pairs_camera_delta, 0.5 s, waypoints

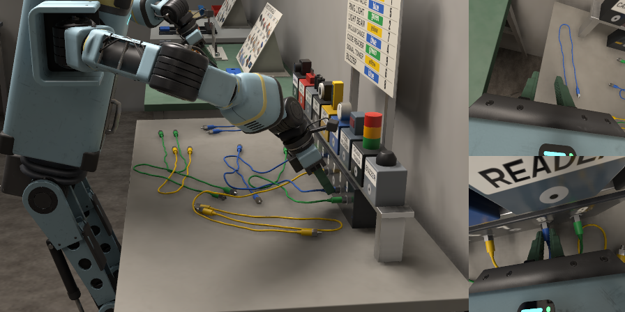R 219 72 1579, 53 79 32, 10 32 -94, 13. L -73 -310 2227, 56 76 33, 10 33 -94, 33. Base. Camera 649, 0 -94 -33

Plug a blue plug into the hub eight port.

R: position x=-2 y=-2 z=-1 rotation rx=+0.1 ry=+0.3 rz=-1.1 grip=-13 | L: position x=+1 y=+1 z=+0 rotation rx=+0.0 ry=+0.0 rz=+0.1 | base forward=+0 left=+0 turn_left=+0.0
